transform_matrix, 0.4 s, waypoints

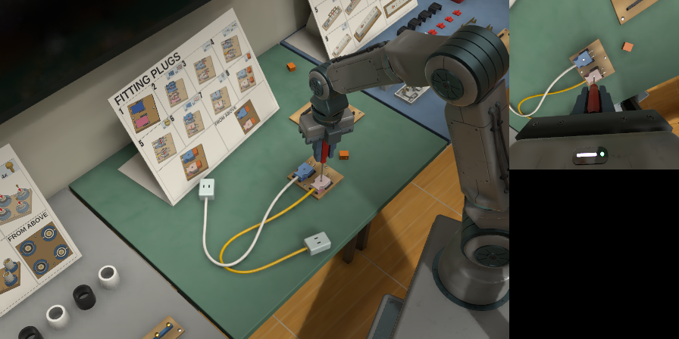R 446 -115 882, 0 0 -100, -69 -72 0, 20. Base. Camera 147 788 1932, 30 -57 -76, -90 -44 -2
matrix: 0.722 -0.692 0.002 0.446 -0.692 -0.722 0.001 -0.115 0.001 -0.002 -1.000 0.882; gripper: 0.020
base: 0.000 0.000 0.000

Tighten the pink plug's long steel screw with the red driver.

matrix: 0.973 0.232 0.002 0.446 0.232 -0.973 0.001 -0.115 0.002 -0.001 -1.000 0.882; gripper: 0.014
